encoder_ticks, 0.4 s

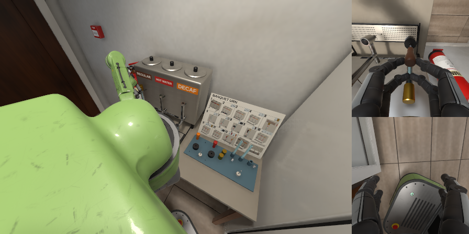R joints 0 -31 42 29 154 50 -31, 224 -234 436, -3 -15 -99, -89 -45 9, 126, tips 18 -74 147, 18 74 147, -18 74 147, -18 -74 147. L joints 83 42 47 27 65 -136 -88, 211 797 1012, 24 13 -96, -47 88 0, 18, tips 18 16 146, 18 -18 146, -18 -7 143, -18 5 143. Torso joints 656. Base. Head 58 46. Camera 73 71 1505, 37 59 -72, 85 -53 0
2049,1694,2529,2379,3805,2611,1698,126,18,-74,147,18,74,147,-18,74,147,-18,-74,147,2991,2527,2586,2357,2784,499,1041,18,18,16,146,18,-18,146,-18,-7,143,-18,5,143,656,0,0,2048,2711,2568

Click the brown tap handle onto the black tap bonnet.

2049,1694,2529,2379,3805,2611,1698,126,18,-74,147,18,74,147,-18,74,147,-18,-74,147,2991,2511,2570,2376,2766,522,1022,3,18,4,141,18,0,139,-18,-1,140,-18,-1,140,656,0,0,2048,2711,2568
